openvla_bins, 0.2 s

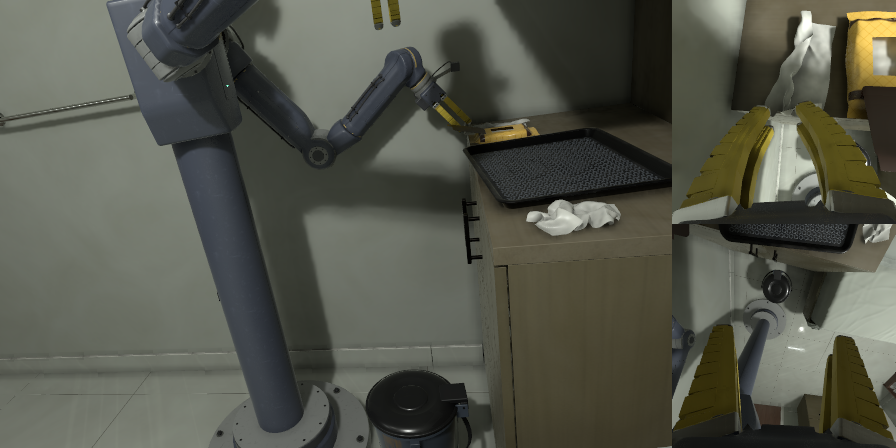R 96 -368 915, 18 91 38, -8 39 -92, 110. L 360 -287 1398, 75 62 25, -2 40 -92, 31. Camera 1252, -18 -91 -37

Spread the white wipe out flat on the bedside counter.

128 128 128 128 128 128 255 127 121 125 128 128 128 69
